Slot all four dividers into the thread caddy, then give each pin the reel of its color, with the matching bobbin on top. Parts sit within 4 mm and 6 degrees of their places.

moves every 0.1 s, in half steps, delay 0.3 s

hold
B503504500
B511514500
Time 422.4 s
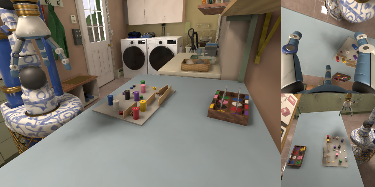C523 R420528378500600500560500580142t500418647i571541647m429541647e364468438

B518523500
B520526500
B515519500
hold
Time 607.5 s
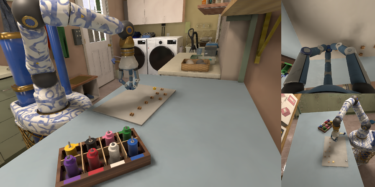C523 R485567427500600501592499540013t500488646i514508647m487507646e413487391

R503496427500538500500e485502489
R502496425498538500500e487502491
R502494425498538500500
R502494425500538500500
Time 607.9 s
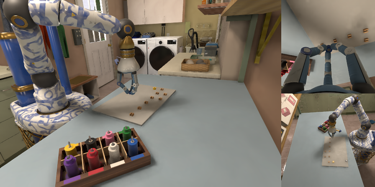C523 R487566409500600502600500509013t500488646i514508647m487507646e409487389

R504494425500538498500
R504496425500536498500
R503494421498536500500
R503494419498538500500
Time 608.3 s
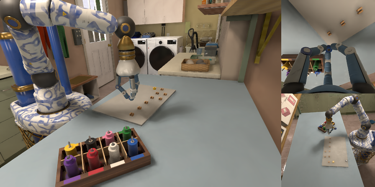C523 R487564393500600502598500480013t500488646i514508647m487507646e406488387

R504494417500538500500e505518480
R503494413500538500500e509524477
R504496406498538500500i482491490m518492490e513526478
R505498404498538499500
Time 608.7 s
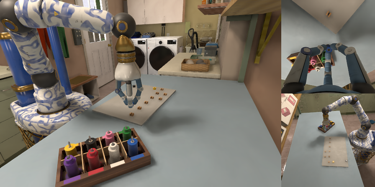C523 R488563375501600501588500453013t500488646i514508647m487507646e407490384

R504502400500536498500
R505508402500532500500
R504520425498522500500
R503526452498514500500
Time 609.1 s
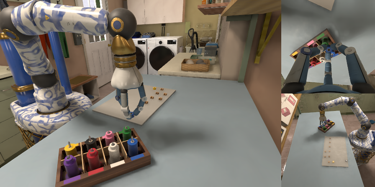C523 R489563355501600501572500430013t500488646i514508647m487508646e410496379

R501518477
hold
hold
hold
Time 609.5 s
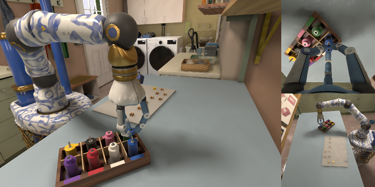C523 R490567340500600502560501420013t500488646i514508647m487508646e415504375

R501500504498500499500m517490490
R499504506497500497500
R499512504
R500520502
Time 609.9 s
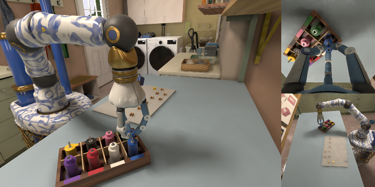C523 R490568340501600501560500420013t500488646i514508647m487508646e415504375

R500522500
R498518500
R498514500
R500510500
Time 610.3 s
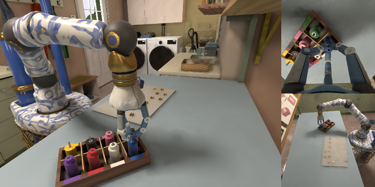C523 R490571341502600500560499420013t500488646i514508647m487507646e414503375

R500504500
R500502500
hold
hold
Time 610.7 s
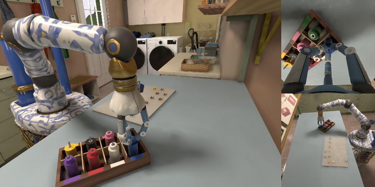C523 R490574341502600500560499420013t500488646i514508647m487507646e414504374

Rt500508496i486493492m513493493
R500500500t500503499i495497498m505498498
Rt500499500i501500500m499500500
Rt500499500i501501500m499501500
Rt500498500i501501500m498501500
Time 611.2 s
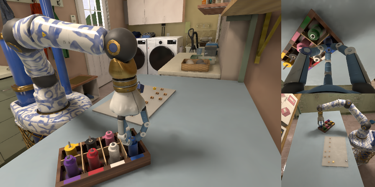C523 R490574341502600500560499420014t500488646i514508647m487507647e414504374

R500498500i502501500m498501500
R500478500t500494500i504503500m495503500e498500500
R499460506498498500500t500490500i507505499m492505500
R499460537498490500500t500490500i506504499m494504500
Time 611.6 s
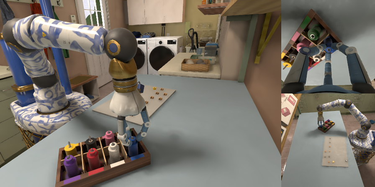C523 R490574341502600500560499420018t500485646i516509647m485509647e414504374

R500470574500480500500
R499482595500472502500i501500500
R499494603500466502500e481466523
R498502601500464502500
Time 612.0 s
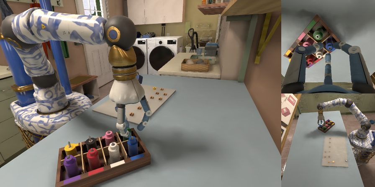C523 R490567346502600499564498423035t500475646i522513646m478513647e412501376

R496504594500462502500
R499504589500462502500
R501504586502462500500
R498504583502464500500e498490511
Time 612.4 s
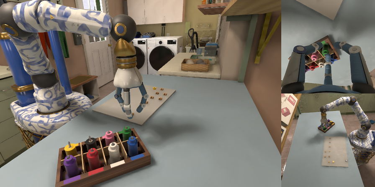C523 R489566365502600499579498439036t500474646i523513647m478513647e408493381

R497504581500464502500e502494508
R499506579500464502500
R500506574502464501500
R500504574502464501500
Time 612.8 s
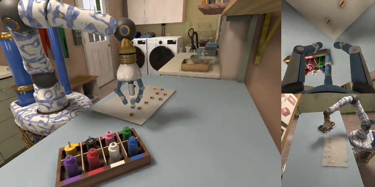C523 R489567386502600499594498467036t500474646i523513647m478513647e407489385

R500504574500464500500
R500504574500464500500
R499502572500464502500
R499504572500462502500e520508505
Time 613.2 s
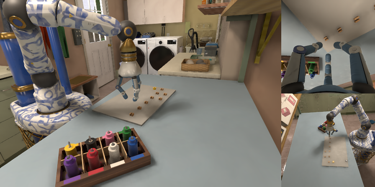C523 R489568403501600499600499494036t500474646i522513647m478513647e409488388

R499504572502462500500e521508503
R497504573502464500500e524506506
R500502574500464502500e528506512
R500504574500464502500e530508515
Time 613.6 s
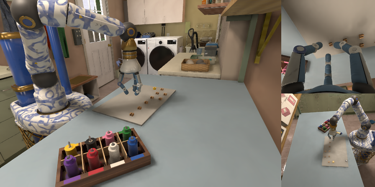C523 R488569419501600499598499522036t500474646i522513647m478513647e413488391

R500504574500464500500e533508517
R498504577500464500500
R499504579502462501500
R501504580502464501500
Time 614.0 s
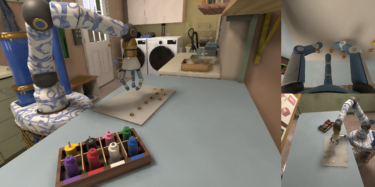C523 R488569435500600499588500547036t500474646i522513647m478513647e418489393

R499504581500464500500
R498504585500464500500e543516533
R499506589502464500500e548522536
R500512593502464500500e550522543
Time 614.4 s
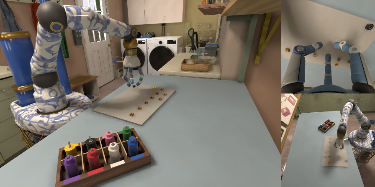C523 R488570453500600500572501570036t500474646i522513647m478513647e427491399

R500516599502464500500e552524553
R499528597502468500500e551530556
R501540586502474500500e548532554
R500544558502484500500e536528537
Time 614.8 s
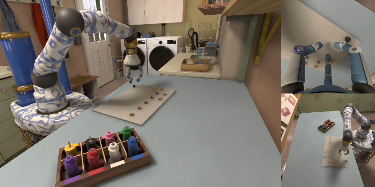C523 R487573472500600499550501586036t500474646i522513647m478513647e437495407

R499542529502492500500
R498526509
hold
hold
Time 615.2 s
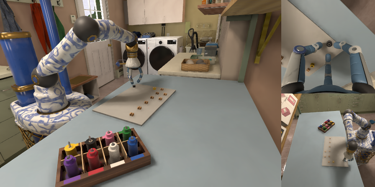C523 R487581488499600500535501594036t500474646i522513647m478513647e447501418

hold
hold
R500510500500498500500t500503500i498499500m503498500
R500520500t500505500i496498500m505497500
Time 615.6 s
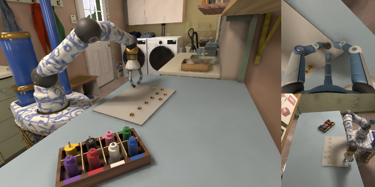C523 R487584489499600500535500594036t500474646i522513647m478513647e448503419

R500520500i496498500
R500512500t500505500i496498500m505497500
R500506498t500505500i496498500m505497500
Rt500505500i496497500m505497500
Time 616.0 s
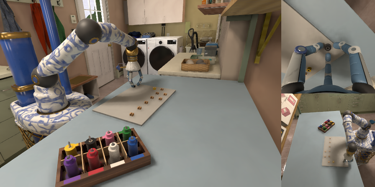C523 R487586489499600500534500594030t500477646i520512647m480511647e448504419

Rt500505500i496497500m505497500
Rt500505500i496497500m506496499
Rt500505500i495498500m506496499
Rt500499500i499500500m507495499
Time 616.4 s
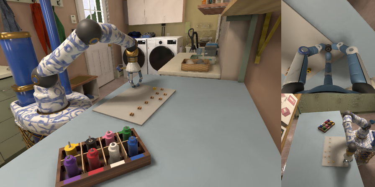C523 R487587489500600500534500594021t500483646i516509647m483510648e449504419

R496504499
Rm508495498
R496502499t500505498i494496497m507496496
R496484499t500511496i488492494m513492492
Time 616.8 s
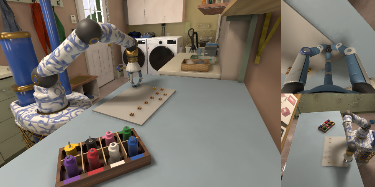C523 R487587489500600500534500594017t500486647i514509648m484510648e449504419

R496458493t500515494i482490490m517490489
R493438473500504500500t500512495i483491491m514492492e471472476
R489430447500510500500t500510496i485492492m511494494e459466461
R485442423500514500500t500510495m512494493e447464445
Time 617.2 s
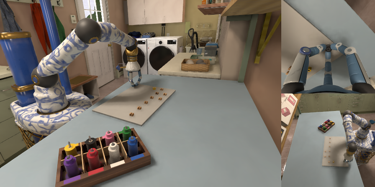C523 R486584489500600500534500594014t500486647i514508647m488507647e448503419

R480460408498518500500t500511494i483490490m514493492e440466439
R477474399498522500500t500513493i481489489m515492491e435472436
R479484396499524502500m516492490
R478490394500526502500m516492491
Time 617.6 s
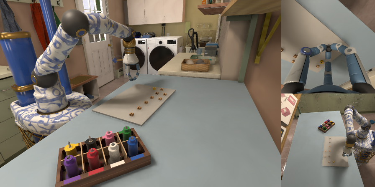C523 R484571476501600501541499591013t500487647i514508647m488507646e440496411

R478494394500526502500
R477494397499528502500e433488453
R479494396498528500500e434494457
R478494394498530500500e431494463
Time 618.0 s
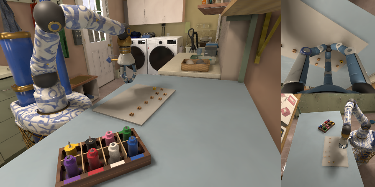C523 R480568453501600501557499582013t500487646i514508647m488506646e425491397

R479494396499530502500m516494491e435496469
R479494398499530502500e438498474
R479492398498530500500e441498477
R479492396498532500500e441500479
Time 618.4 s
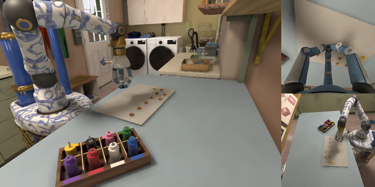C523 R475566430501600501574499568013t500487646i514508647m488507646e409489387

R479492398500532500500
R479494396500530500500
R479492396498530500500
R481492398498530500500e466506488
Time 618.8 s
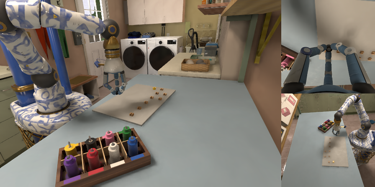C523 R471565408500600501587499549013t500487646i515508647m489507646e396489381

R481494398498528500500i479490488m515493492e471510484
R479494396498526500500e474512488
R478492394498526500500e479512489
R479494396498526500500e486514487
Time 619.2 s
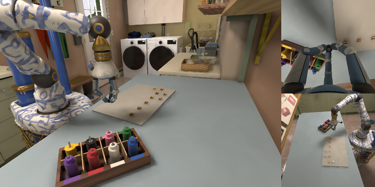C523 R467563385500600501596499528013t500487646i515508647m489508646e386490378

R481498396498524500500e490516484
R482502401498520500500e495520481
R483510405498518500500
R487520429498512500500
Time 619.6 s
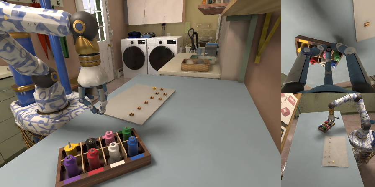C523 R462562362500600501600500509013t500488646i514508647m489508647e382493375

R491524455498506499500
R497516480t501512494i478490487m516494491
hold
hold
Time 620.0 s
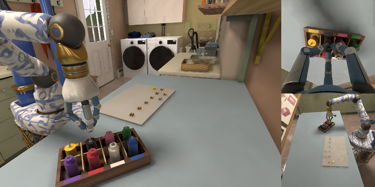C523 R459566344500600501600500498013t500488646i514508647m488508647e381498370

R500500502
hold
R502502500
R504506499502502500500
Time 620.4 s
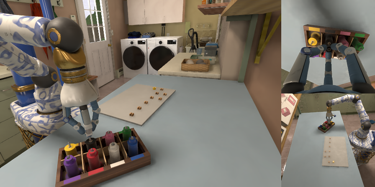C523 R459567343501600500600499497013t500488646i514509647m488508647e381499370

R502514500
R500520500t501511495i478490487m517494492
R498522500
R500518498
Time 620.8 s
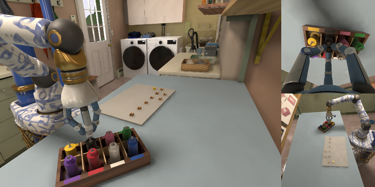C523 R459568342501600501600499496013t500488646i514509647m488508647e381499369

R500514498
R500510500
hold
hold
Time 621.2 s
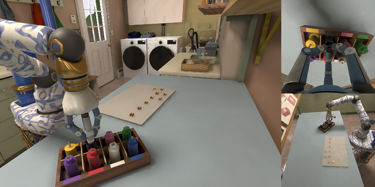C523 R459573342501600501600499496013t500489646i514509647m488508648e381501368

hold
R500502500t500505498i488495494m509497496
Rt500499500i499500500m501500500
R500502500i501500500m499500500
Rt500498500i501501500m499501500
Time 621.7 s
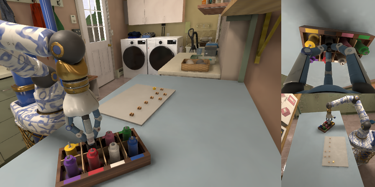C523 R459573342501600501600499496013t500489646i514509647m488508648e381501368

Rt500498500i502501500m498501500
R500498502t500498500i502502500m498502500
R500480502t500491500i507504500m492505499e500498502
R504460507500498500500t500489500i508504499m491505498e502492508
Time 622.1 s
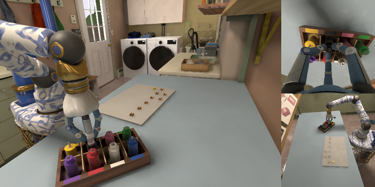C523 R459574342501600501600499496016t500487646i515510648m486509648e381501368

R517458537500492500500i506502499m493503499e510482514
R532470572500484502500t500495500i503500499e518478516
R543486592499478502500e524482515
R547496600500476500500
